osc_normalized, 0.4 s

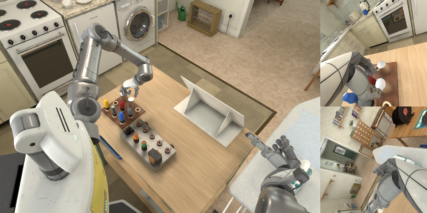R 616 -39 604, 5 99 -10, 89 -9 -44, 104, tips 9 -10 133, 25 112 135, 7 113 135, -11 113 131. L 284 667 125, 0 -1 -100, 92 -40 0, 43, tips 14 -21 134, 26 -81 135, 7 -81 136, -11 -44 71. Camera 250 -283 1116, 15 63 -76, 98 -22 1

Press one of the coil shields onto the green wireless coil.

[0.000, 0.000, 0.000, 0.000, 0.000, 0.000, -1.00, 0.000, 0.000, 0.000, 0.000, 0.000, 0.000, 0.000, 0.000, 0.000, 0.000, 0.000, 0.000, -0.001, -0.001, -0.049, 0.000, 0.000, 0.000, 0.16, 0.000, 0.000, 0.000, 0.000, 0.000, 0.000, 0.000, 0.000, 0.000, 0.000, 0.000, 0.000]
